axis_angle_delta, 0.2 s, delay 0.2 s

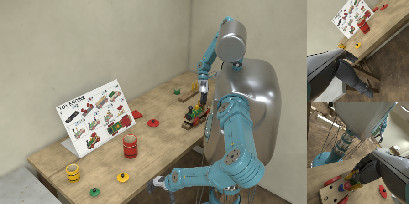R 184 -379 124, -3 6 -100, -4 100 6, 6, tips 14 36 124, 21 59 126, 4 55 126. L 285 375 108, 1 0 -100, -89 45 -1, 96, tips 15 12 123, 21 -106 124, 4 -106 125. Base. Camera 119 1194 1092, 20 -82 -53, -97 -23 -1

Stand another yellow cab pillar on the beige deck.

right position: 0.0 0.0 -0.6; rotation: -0.85 -0.53 0.02 0.1; gripper: 0.0; thumb: 0.2 0.7 -0.2; index: -0.1 -0.6 -0.2; middle: 0.0 0.0 0.0
left position: 0.0 0.0 0.0
base: 0.0 0.0 0.0
